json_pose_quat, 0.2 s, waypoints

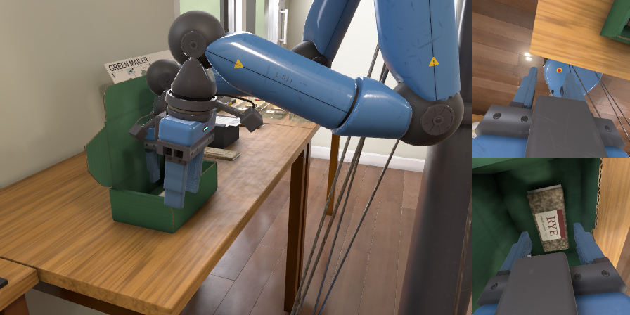R 452 36 66, 0 0 -100, -100 6 0, 72. L 309 275 167, 15 0 -99, 0 -100 0, 45. Base. Camera 60 785 439, 28 -89 -36, -95 -30 0
{"right": {"position": [0.452, 0.036, 0.066], "rotation": [0.001, -0.685, 0.728, -0.001], "gripper": 0.072}, "left": {"position": [0.309, 0.275, 0.167], "rotation": [0.001, -0.997, -0.002, -0.073], "gripper": 0.045}, "base": [0.000, 0.000, 0.000]}

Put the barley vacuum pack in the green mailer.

{"right": {"position": [0.448, 0.024, 0.099], "rotation": [-0.001, -0.704, 0.710, -0.005], "gripper": 0.078}}
